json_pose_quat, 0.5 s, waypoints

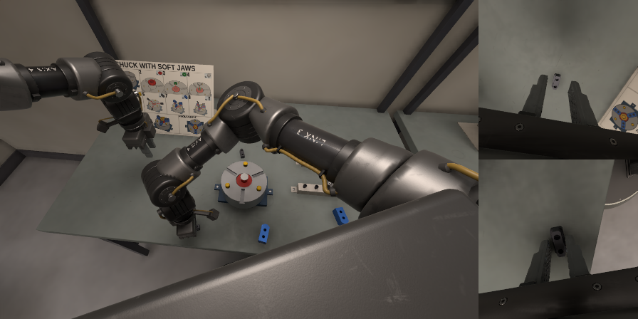R 343 71 846, 0 0 -100, -99 14 0, 22. L 602 150 972, 0 0 -100, 96 -29 0, 31. Base. Head -17 56. Camera 119 -21 1512, 54 -17 -83, -30 -95 0
{"right": {"position": [0.343, 0.071, 0.846], "rotation": [0.000, 0.657, -0.754, 0.002], "gripper": 0.022}, "left": {"position": [0.602, 0.150, 0.972], "rotation": [0.002, -0.804, -0.595, 0.000], "gripper": 0.031}, "base": [0.000, 0.000, 0.000], "head": [-0.301, 0.970]}

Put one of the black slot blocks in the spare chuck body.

{"right": {"position": [0.349, 0.067, 0.856], "rotation": [0.004, 0.647, -0.762, 0.004], "gripper": 0.000}, "left": {"position": [0.602, 0.151, 0.972]}}
